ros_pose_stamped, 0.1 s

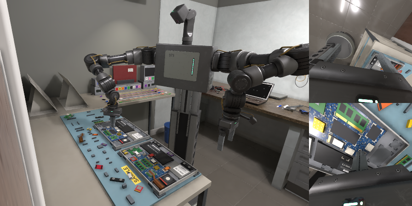R 340 -360 41, 1 -1 -100, 34 -94 1, 0. L 396 340 159, 0 0 -100, 97 -26 1, 110. Base. Camera 1182 363 570, -85 -42 -32, -46 89 5
right_pose: {position: {x: 0.3401, y: -0.3599, z: 0.0408}, orientation: {x: 0.985, y: 0.173, z: 0.004, w: 0.004}}
right_gripper: {position: 0.0003}
left_pose: {position: {x: 0.3960, y: 0.3397, z: 0.1585}, orientation: {x: 0.793, y: 0.609, z: 0.000, w: 0.003}}
left_gripper: {position: 0.1100}
base: {forward: 0.0000, left: 0.0000, turn_left: 0.000}

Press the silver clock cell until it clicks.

right_pose: {position: {x: 0.3417, y: -0.3612, z: 0.0406}, orientation: {x: 0.985, y: 0.173, z: 0.005, w: 0.004}}
right_gripper: {position: 0.0050}
left_pose: {position: {x: 0.3972, y: 0.3380, z: 0.1585}, orientation: {x: 0.793, y: 0.609, z: 0.000, w: 0.002}}
